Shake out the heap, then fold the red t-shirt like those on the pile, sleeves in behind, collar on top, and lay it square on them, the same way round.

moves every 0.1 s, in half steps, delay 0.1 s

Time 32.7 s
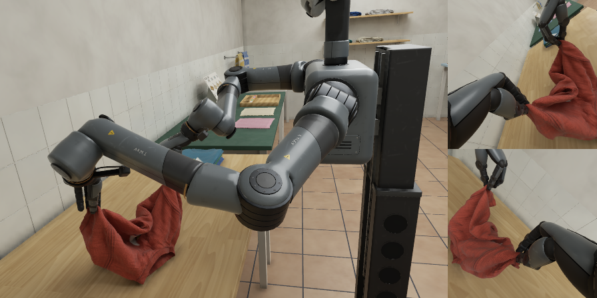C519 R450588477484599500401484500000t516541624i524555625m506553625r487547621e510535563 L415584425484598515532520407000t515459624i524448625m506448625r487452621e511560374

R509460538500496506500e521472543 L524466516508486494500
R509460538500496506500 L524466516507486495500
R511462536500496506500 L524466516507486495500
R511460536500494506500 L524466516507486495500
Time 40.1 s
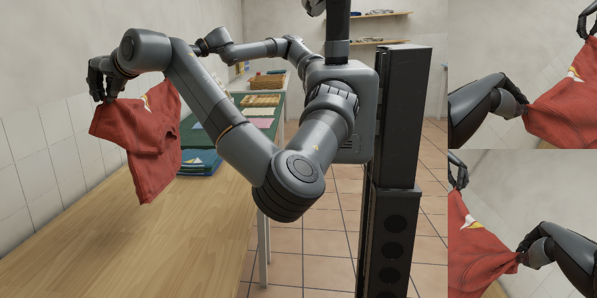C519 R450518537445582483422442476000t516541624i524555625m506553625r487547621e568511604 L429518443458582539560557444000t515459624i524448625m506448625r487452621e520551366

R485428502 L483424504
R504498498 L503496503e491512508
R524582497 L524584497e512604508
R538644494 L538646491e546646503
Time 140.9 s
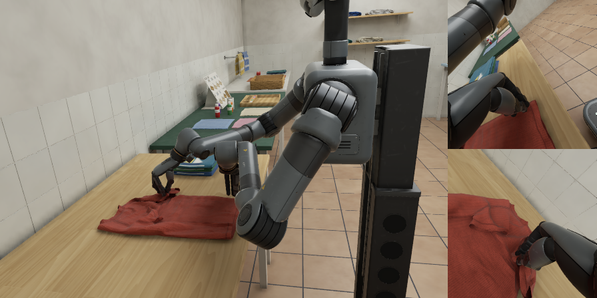C519 R434628528494600499401494486000t514538624i524549625m506553625r487548621e540584576 L501629517500600500492500400000t514454624i524449625m506448625r487452621e513593407

Lt501504499
Lt500500499
Lt500497499i500502500m500501500
Lt501496499
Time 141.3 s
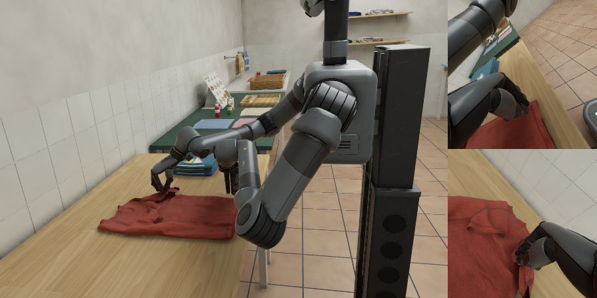C519 R433627528493600499401493487000t514538624i524549625m506553625r487548621e540584576 L501628517500600500492500400000t515459623i524447625m506448625r487449621e513593406

L501506501t501502500i500497500m500495500r499494501
L502514504t500514501i501487501m500485501r499489500
L502516507t500521500i502479500m500481500r498478501
L500516506t500519500i502482500m500487500r498483500
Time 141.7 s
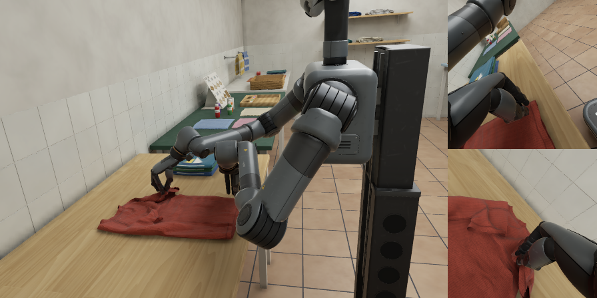C519 R433627528493600499401493487000t514538624i524549625m506553625r487548621e540584576 L501630518500600500492500400017t516470624i525437627m506435626r486437622e513594407

Lt501511499i501488498m500491499r499489499
L500502500t501504500i500496499
hold
hold
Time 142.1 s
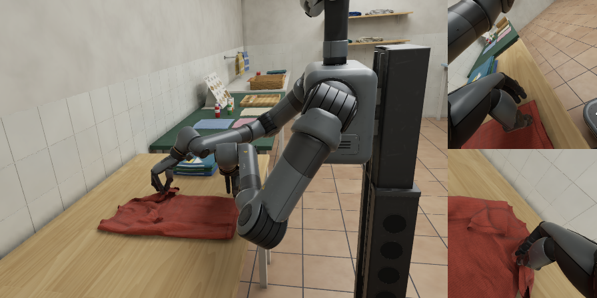C519 R433627528493600499401493487000t514538624i524549625m506553625r487548621e540584576 L501631518500600500492500400037t517480624i526426625m506427625r485426621e514594407

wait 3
L500508500
L500518500
L501520499
L501518499
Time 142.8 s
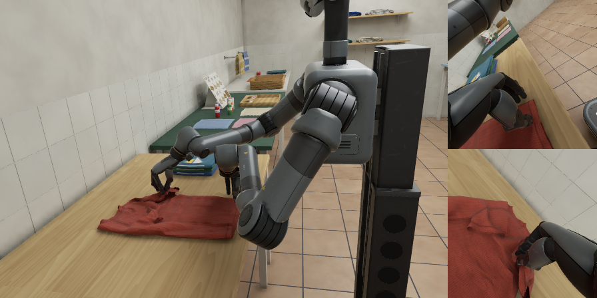C519 R433627528493600499401493487000t514538624i524549625m506553625r487548621e540584576 L501633518500600500492500400037t517480624i526426625m506426625r485426621e514594407

L501512499
hold
hold
L500500500
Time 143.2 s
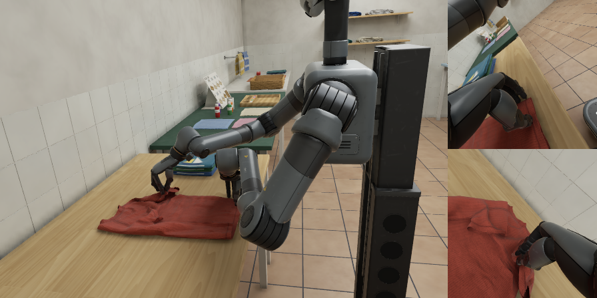C519 R433627528493600499401493487000t514538624i524549625m506553625r487548621e540584576 L501635518500600500492500400037t517480624i526426625m506426625r485426621e515595407

hold
L500502503
L500506506t500501500
hold
L501504501
Lt501499500
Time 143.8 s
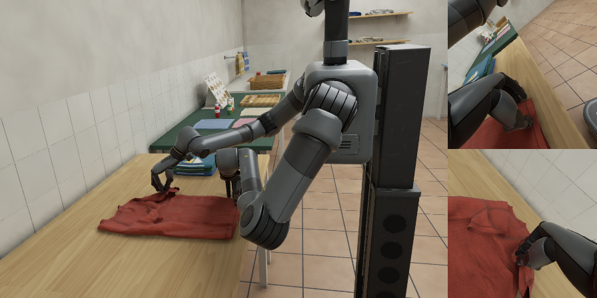C519 R434627528493600499401493487000t514538624i524549625m506553625r487548621e540584576 L501636519500600500492500400039t516482624i526426625m506426625r485426621e515595408

Lt501498500
Lt501496500i500504500m500503500r500502500
Lt500494500i499506500m500505500r500504500
R500500500 Li499506500m500505500r500504500
Lt500494500i499507500m500505500r500504500
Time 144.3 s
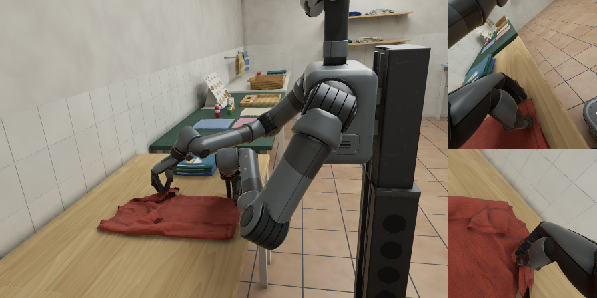C519 R434627528493600499401493487000t514538624i524549625m506553625r487548621e540584576 L501636519500600500492500400035t516481624i526430625m506429625r485428621e515595408

Lt501494500i499507500m500505500r500504500
Lt501494500i499507500m500505500r500504500
Lt501494500i499507500m500505500r500504500
Lt501494500i499507500m500505500r500504500
